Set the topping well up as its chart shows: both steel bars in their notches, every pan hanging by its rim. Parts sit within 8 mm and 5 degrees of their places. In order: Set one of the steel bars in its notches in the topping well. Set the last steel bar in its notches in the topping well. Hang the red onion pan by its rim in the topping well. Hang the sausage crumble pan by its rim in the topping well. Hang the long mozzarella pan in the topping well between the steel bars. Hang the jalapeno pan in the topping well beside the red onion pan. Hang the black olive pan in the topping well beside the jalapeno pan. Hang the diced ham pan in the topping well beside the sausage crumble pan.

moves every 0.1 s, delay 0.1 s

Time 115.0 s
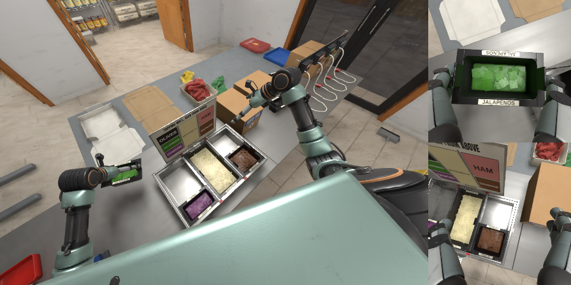C556 R529619373454584528552500585126t500411636i512588637m488588638e587611294 L389658314485587547596500529126t500583640i512420642m488418641e409627211

B494431539
B494429540
B494428540
B494428540
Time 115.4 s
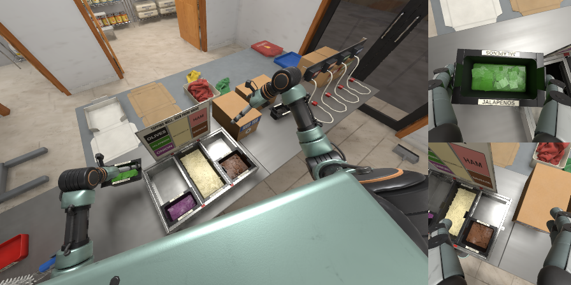C556 R529619373454584528552500585126t500411636i512588637m488588638e588611296 L388658314485587547596500529126t500583640i512420642m488418641e411627210

B494427541
B494428540
B495432538
B495433537
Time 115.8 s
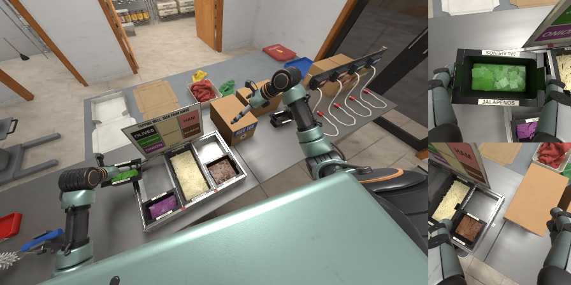C556 R529620373453584528552500585126t500411636i512588637m488588638e586611294 L388658314485587547596500529126t500583640i512420642m488418641e407627211

B495437536
B495443532
B495447529
B495453526
